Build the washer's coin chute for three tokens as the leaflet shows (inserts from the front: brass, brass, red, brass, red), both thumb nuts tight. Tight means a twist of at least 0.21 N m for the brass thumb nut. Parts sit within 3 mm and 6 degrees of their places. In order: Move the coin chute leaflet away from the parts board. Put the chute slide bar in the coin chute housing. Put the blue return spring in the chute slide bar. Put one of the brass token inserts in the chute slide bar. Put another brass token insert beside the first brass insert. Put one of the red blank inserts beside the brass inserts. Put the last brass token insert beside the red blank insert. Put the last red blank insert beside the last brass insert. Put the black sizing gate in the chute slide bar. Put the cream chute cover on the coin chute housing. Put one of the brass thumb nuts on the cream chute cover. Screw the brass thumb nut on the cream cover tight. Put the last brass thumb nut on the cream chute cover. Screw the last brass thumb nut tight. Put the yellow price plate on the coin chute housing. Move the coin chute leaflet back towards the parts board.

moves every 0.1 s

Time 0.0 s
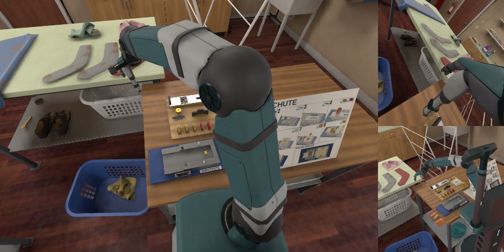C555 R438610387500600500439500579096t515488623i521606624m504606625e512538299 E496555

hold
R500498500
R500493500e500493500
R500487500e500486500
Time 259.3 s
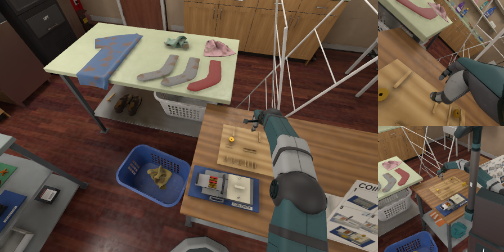C555 R582679379500600499528501596025t515519624i516574625m506543574e554592273 E585555

hold
hold
R501500500
B505500495
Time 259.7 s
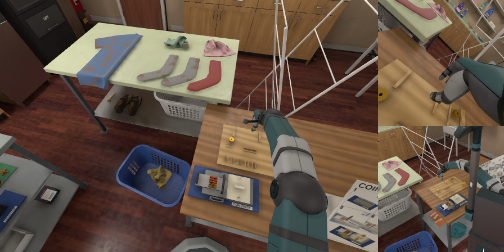C555 R582678379500600500528500596025t515519624i516574625m506543574e554592273 E585555

B518500482
B533499467
R505501499500501501500 B540499458
B536499463
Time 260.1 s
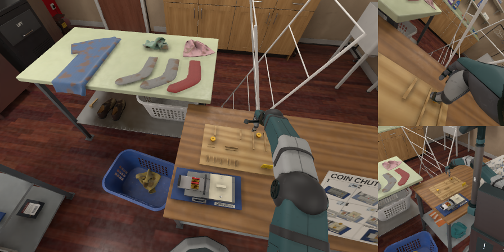C555 R582679379500600500529501596025t515519624i516574625m506543574e549592273 E585555

B522499477
hold
R497499500
hold
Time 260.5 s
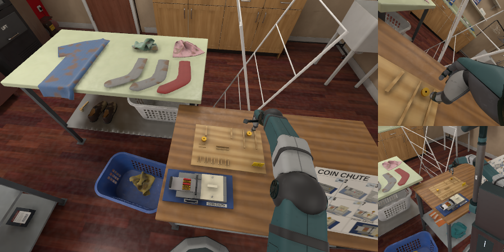C555 R582678379500600500529500596025t515519624i516574625m506543574e554592272 E585555

hold
hold
hold
hold
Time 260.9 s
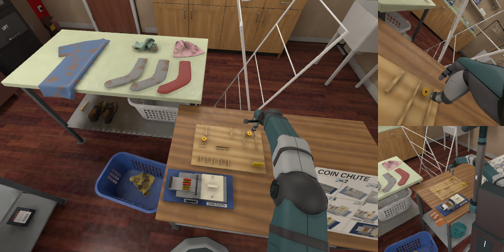C555 R582679379500600500529500596025t515519624i516574625m506543574e554592272 E585555

hold
R500502500
R500513499
R501527499
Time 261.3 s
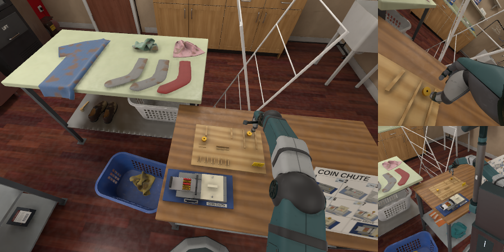C555 R582682379500600500529500596025t515519624i516574625m506543574e554593273 E585555

R502535499
R502536499
R501529499
R500520499
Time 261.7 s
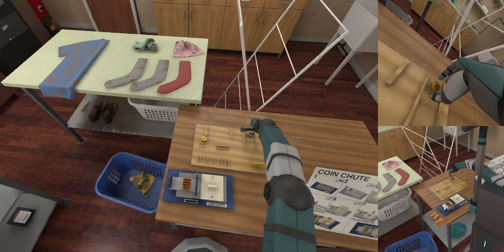C555 R583695379500600499529501596025t515519624i516574625m506543574e555603274 E585555

R500511500
hold
hold
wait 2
R499499500t500505500i500497500
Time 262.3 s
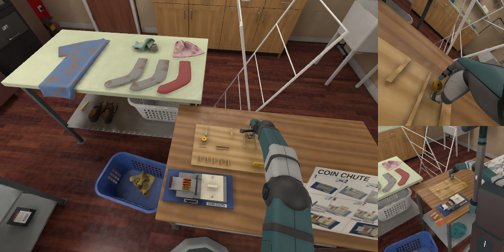C555 R583697379500600500529500596025t515519624i516574625m506543574e555605275 E585555

hold
Ri500497500
Rt500503500i500497500
Rt500503500i500497500
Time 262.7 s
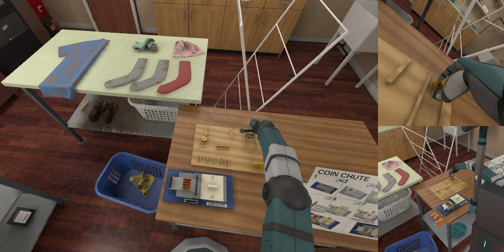C555 R582697379500600500529500596017t515525624i516570625m506543574e554605275 E585555

Ri500497500
Rt500503500i500497500
Rt500503500i500497500
Rt500503500i500497500
Rt500498500i500497500
Rt500501500i499500500
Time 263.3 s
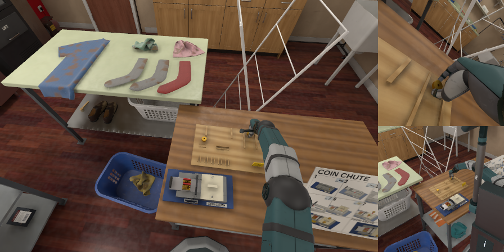C555 R583697379500600500529500596013t515527624i516567625m506543574e554605275 E585555

Rt500506499i500495499m500500498
Rt501512497i501491497m500500497
Rt501512497i502489497m500500497
Rt501512497i502488497m500500497
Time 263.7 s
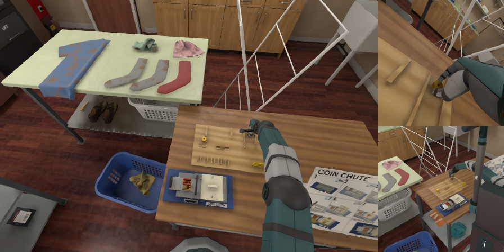C555 R582697379500600500529500596011t515529624i516565625m506544572e554605275 E585555

Rm500500497
Ri501489497m500500497
Rm500500497
hold
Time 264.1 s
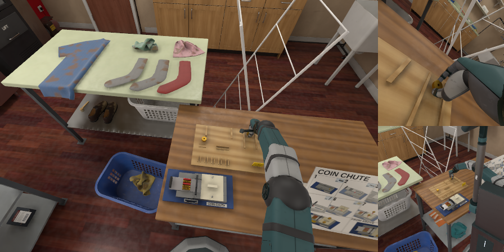C555 R583697379500600500529500596010t515529624i516565625m506544568e554605275 E585555

Rm500500497
hold
Rm500500497
R500499499
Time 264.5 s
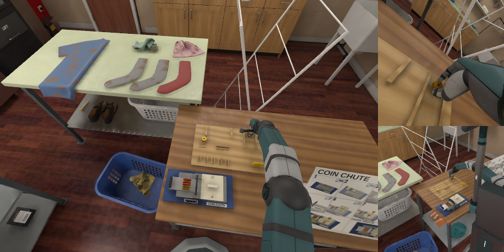C555 R582697379500600500529500596010t515529624i516565625m507544565e554605275 E585555

R500493499
R500484500m500501498
R500473500
R499465499
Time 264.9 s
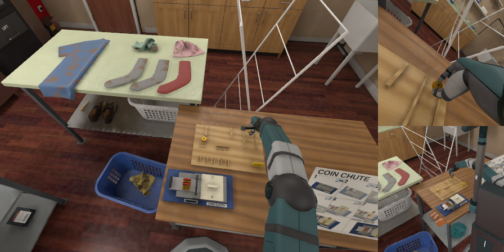C555 R582689379500600500529500596011t515529624i516565625m507545563e554600274 E585555

R494460493
R487461486500499500500
R477474475500498500500
R468490466500497500500
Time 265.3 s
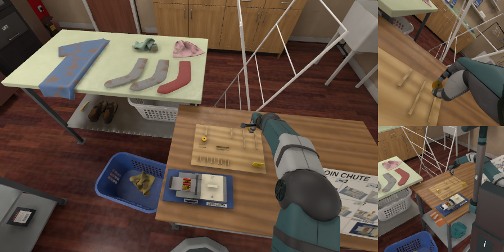C555 R576677372500600501527499596011t515529624i516565625m507545562e551582270 E585555

R464499461499496500500
R463500461499496500500
R463500461499496500500
R463500461499495500500
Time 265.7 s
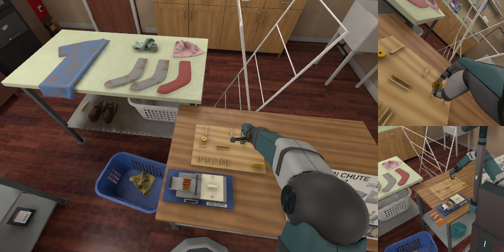C555 R561677355500600501521499598011t515529624i516565625m507545562e545566263 E585555

R463500462499495500500
R463500462499495500500
R463500462499495500500
R462500462499494500500
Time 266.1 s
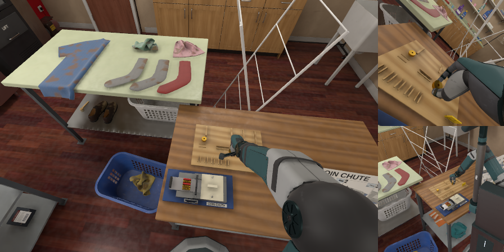C555 R546677339500600500514500599011t515529624i516565625m507545562e539556256 E585555

R462500462500494500500
R462500462500493500500
R462501462499493500500
R464500464499493500500
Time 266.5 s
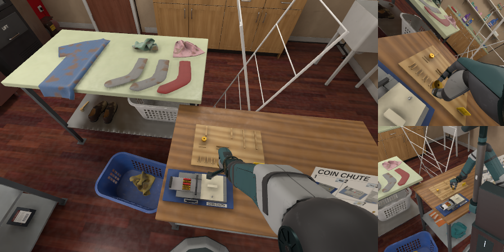C555 R531677324500600501503499600011t515529624i516565625m507545562e532549250 E585555

R470500470499494501500
R477500477499496501500
R487500488500497500500
R494500496500499500500
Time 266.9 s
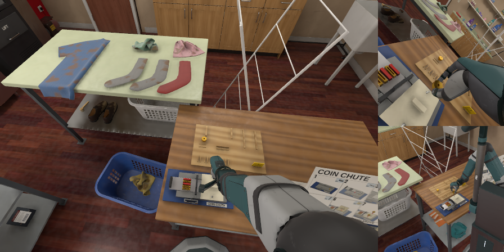C555 R523677316500600501498499600011t515529624i516565625m507545562e529546246 E585555

hold
R499500500
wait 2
R503505499
R505511497
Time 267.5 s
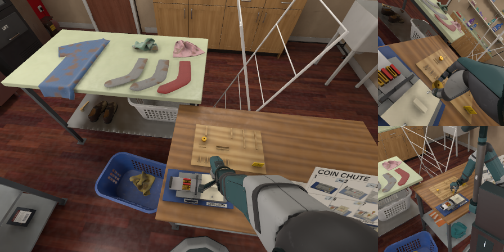C555 R523677316500600500498500600011t515529624i516565625m507545562e529546247 E585555

R504515497
R501515499
R500509500
hold
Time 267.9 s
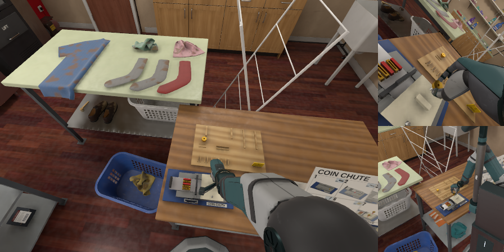C555 R524683315500600500498500600011t515529624i516565625m507545562e529550250 E585555

hold
hold
R500501500
R501503500500501500500
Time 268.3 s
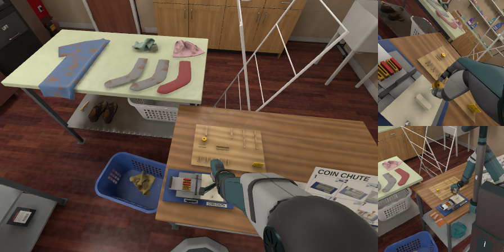C555 R524683315500600500498500600011t515529624i516565625m507545562e529550251 E585555

R501503500
R500503499500500500500
R500502499
R500503499
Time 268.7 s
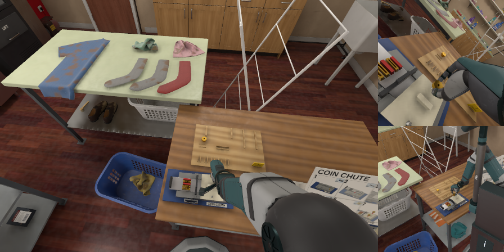C555 R524684315500600500499500600011t515529624i516565625m507545562e529551252 E585555

R500503500
R500504500
R500504500
R500504500
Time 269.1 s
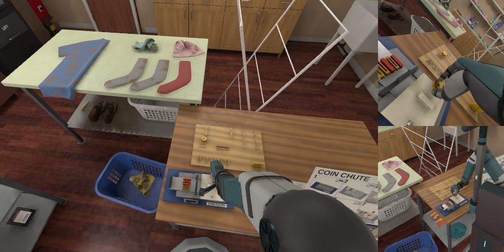C555 R524686315500600500499500600011t515529624i516565625m507545562e529552253 E585555

hold
R500501500
hold
Rt502512497
Rt501513497i502488497m500500501
Rt500500499i500500499m500500502
Rt499495500i500505500
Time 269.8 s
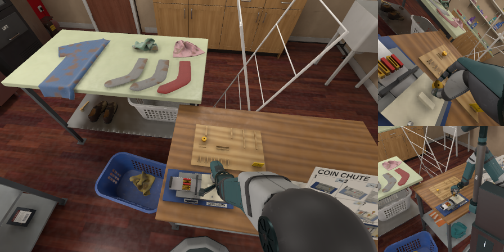C555 R524687315500600500499500600012t515529624i516565625m506545563e529552253 E585555

Rt496496500i504504500m500500503
Rt490499500i510501500
Rt486505500i514495500m500500502
Rt486508500i512493500m500500502
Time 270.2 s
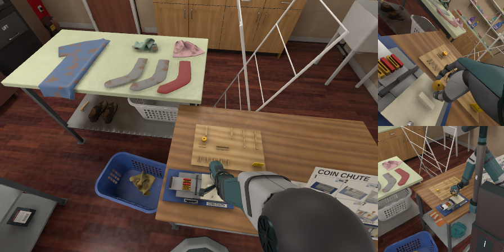C555 R524687315500600500499500600015t506526624i526567625m506545566e529552253 E585555

Rt494509500i506492500
Rt504511499i498490498
Rt511513498i493486496
Rt513509500i493489497m500500501
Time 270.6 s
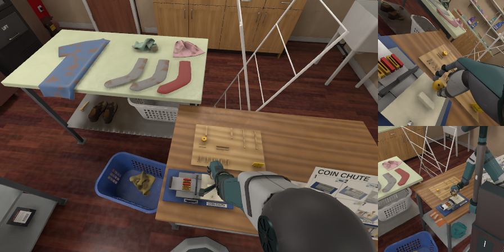C555 R524687315500600500499500600002t501535624i530558624m506545568e529552253 E585555

Rt512508499
Ri494491497
Rt512509498i493491496
Rt513510497i493491495
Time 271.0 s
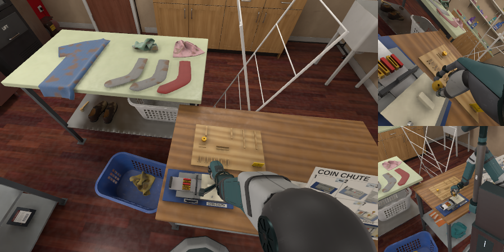C555 R524687315500600500499500600005t504533625i527560625m506545568e529552253 E585555

Rt514511496i493490495
Rt514513495i494489495
Rt513514495i495488495
Rm500500501
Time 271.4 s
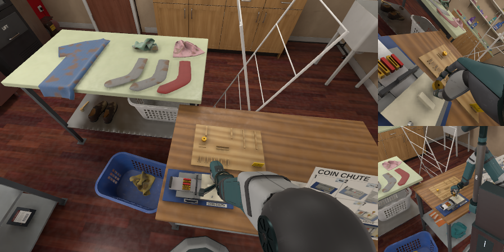C555 R524687315500600500499500600011t511529624i519564625m506545568e529552253 E585555

Rt505501500i496501500
Rt504498500i498503500
Rt503496500i498504500
Rt500497500i501503500
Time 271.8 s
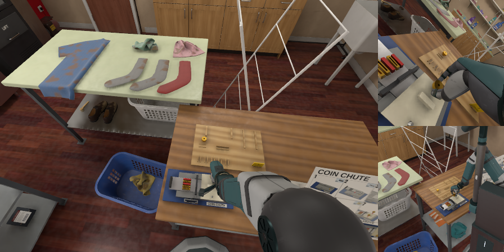C555 R524687315500600500499500600015t516526624i515568625m506545569e529552253 E585555

Rt492499500i507501500
Rt486503500i513497500
Rt484507500i515493500
Rt490509500i510492500
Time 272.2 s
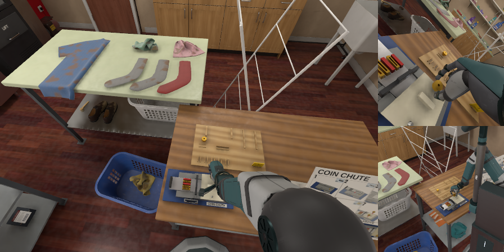C555 R524687315500600500499500600013t503527625i528566625m506545569e529552253 E585555

Rt499511499i501490499
Rt508513499i495488497
Rt511514498i492486496
Rt512509499i493490497
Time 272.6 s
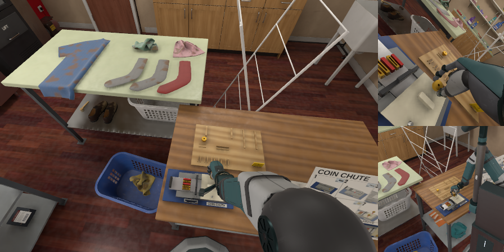C555 R524687315500600500499500600002t501535625i530559625m506545569e529552253 E585555

Rt512509498i494490496
Rt513509498i494490496
Rt513510497i494490495
Rt514511496i493490495
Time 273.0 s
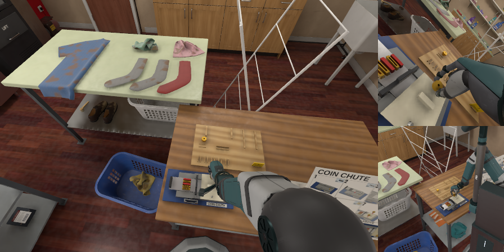C555 R524687315500600500499500600006t504532625i526561625m506545569e529552253 E585555

Rt514512496i493489495
Rt513514495i494488495
Rt512515495i496487495
Ri498486496
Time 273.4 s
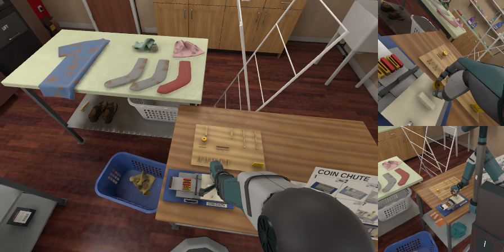C555 R524687315500600500499500600011t511528624i518564625m506545569e529552253 E585555

Rt505500500i498501500
Rt504497500i499504500
Rt501497500
Rt495498499i504502499
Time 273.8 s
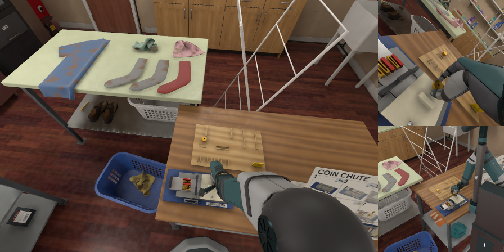C555 R524687315500600500499500600016t517525625i515568625m506545569e529552253 E585555

Rt488502500i511499500
Rt484506500i515495500
Rt486508500i513493500
Rt495509499i505491499
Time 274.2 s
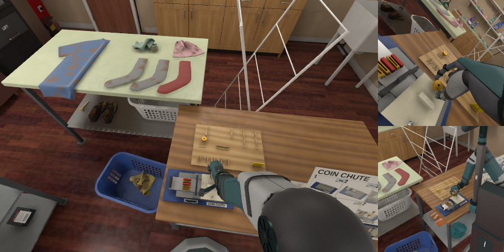C555 R524687315500600500499500600011t501529625i530564625m506545569e529552253 E585555

Rt505512499i497489498
Rt511514498i492486496
Rt513509499i494490497
Ri494491497
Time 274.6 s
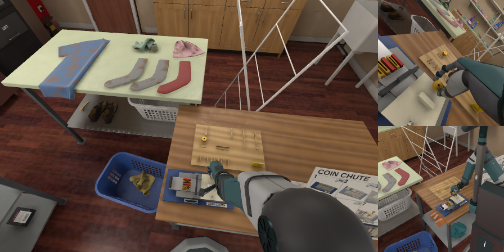C555 R524687315500600500499500600002t501535624i529559625m506545569e529552253 E585555

Rt513509498i494491496
Rt512510498i493490496
Rt512511497
Rt513512496i494489495
